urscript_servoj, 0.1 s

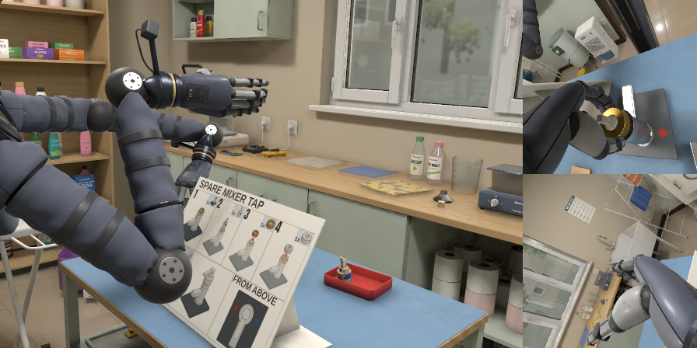R joints 47 16 -21 141 -2 -96 127, 522 -142 503, 79 60 10, 61 -78 -17, 96, tips 15 -12 123, 21 106 124, 4 106 125, -13 107 122, -28 104 102. L joints 86 31 -96 57 125 -97 -115, 555 203 145, 0 0 -100, 78 62 0, 43, tips 15 -17 124, 24 -75 126, 6 -75 125, -10 -43 56, -22 -42 51. Torso joints 732. Base. Camera 81 -1023 527, 49 85 -21, 87 -49 3
servoj([0.8125, 0.2829, -0.3662, 2.4696, -0.0421, -1.6813, 2.2184]) # right
rq_move(0) # right
set_thumb([0.015, -0.012, 0.123]) # right
set_index([0.021, 0.106, 0.124]) # right
set_middle([0.004, 0.106, 0.125]) # right
set_ring([-0.013, 0.107, 0.122]) # right
set_little([-0.028, 0.104, 0.102]) # right
servoj([1.4971, 0.5364, -1.6823, 0.9995, 2.1855, -1.6925, -2.0155]) # left
rq_move(141) # left
set_thumb([0.015, -0.017, 0.124]) # left
set_index([0.024, -0.075, 0.126]) # left
set_middle([0.006, -0.075, 0.125]) # left
set_ring([-0.010, -0.043, 0.056]) # left
set_little([-0.022, -0.042, 0.051]) # left
set_torso([0.732])
set_base([0.000, 0.000, 0.0000])

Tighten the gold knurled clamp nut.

servoj([0.8116, 0.2830, -0.3664, 2.4702, -0.0424, -1.6812, 2.2185]) # right
servoj([1.4981, 0.5378, -1.6833, 1.0014, 2.1845, -1.6897, -2.0103]) # left
rq_move(176) # left
set_thumb([0.015, -0.019, 0.124]) # left
set_index([0.024, -0.074, 0.126]) # left
set_middle([0.006, -0.074, 0.125]) # left
set_little([-0.021, -0.042, 0.051]) # left
